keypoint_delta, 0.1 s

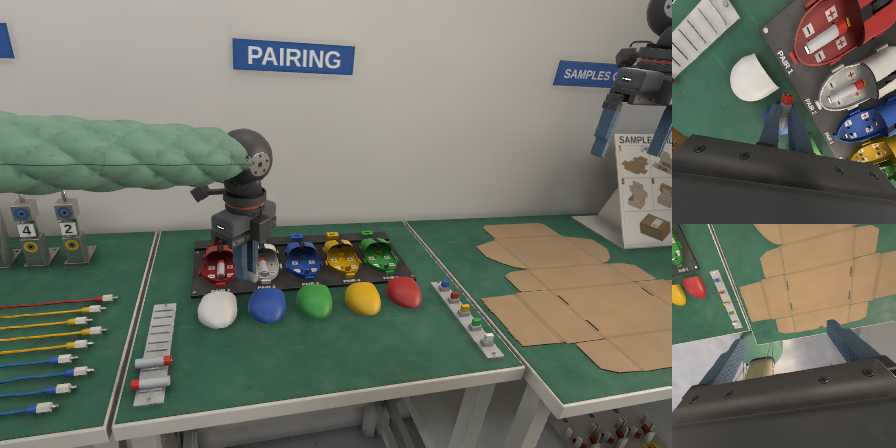R 494 162 677, 0 100 0, 96 0 27, 110. L -128 422 640, 0 100 -1, 52 1 85, 13. Base. Camera 494, 3 45 89, 100 -8 0

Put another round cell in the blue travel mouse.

R500500500 L542500549500501485503501517 B500500500
